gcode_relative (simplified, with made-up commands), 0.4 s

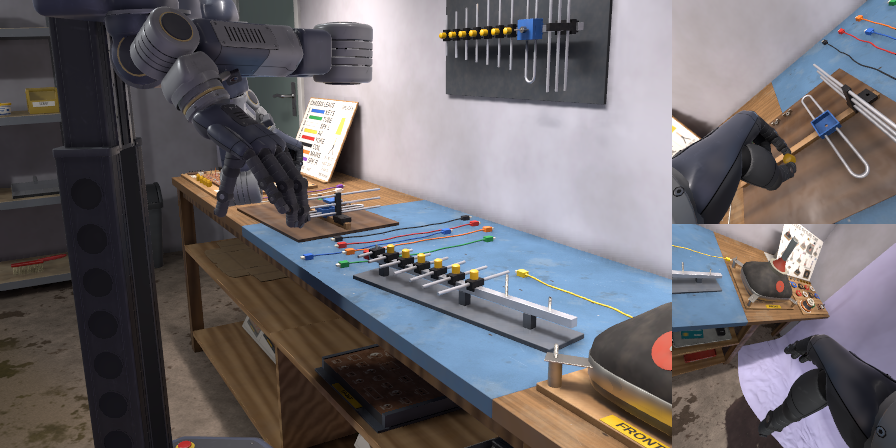R 291 -460 264, 0 0 -100, 94 -34 0, 96, tips 15 -12 123, 21 106 124, 4 106 125, -13 107 122, -28 104 102. L 172 542 132, 4 3 -100, -85 -53 -5, 3, tips 15 -32 124, 16 -56 126, 7 -45 63, -10 -43 56, -22 -42 51. Base. Camera 464 -1270 452, -9 97 -24, 100 9 -4

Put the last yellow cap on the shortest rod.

T2 G91 G1 X72.5 Y-61.2 Z0.8 A-0.2 B-0.2 C-0.7 S0.0
T2 M100 (thumb) 1.2 -0.6 -0.1
